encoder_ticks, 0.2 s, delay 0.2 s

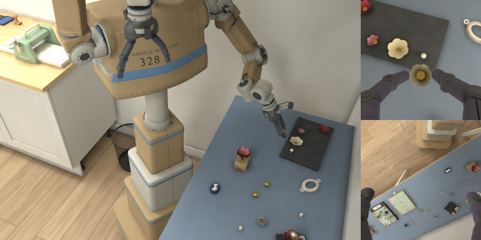R joints 166 7 -127 88 -84 75 57, 299 -175 608, 0 0 -100, 0 100 0, 126, tips 0 -74 146, 0 74 147. L joints 16 37 -53 107 68 -94 123, 383 400 128, 35 39 -85, 75 -67 0, 31, tips 0 23 146, 0 -24 146. Torso joints 748. Base. Camera 1043 -509 1148, -63 38 -68, 52 85 0
3933,2122,598,3048,1092,2898,2702,126,0,-74,146,0,74,147,2227,2474,1449,3261,2817,977,3442,31,0,23,146,0,-24,146,748,0,0,2048

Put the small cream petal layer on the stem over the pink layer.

3932,2125,602,3050,1092,2895,2705,126,0,-74,146,0,74,147,2406,2474,1126,3319,2695,899,3752,27,0,21,146,0,-22,146,749,0,0,2048
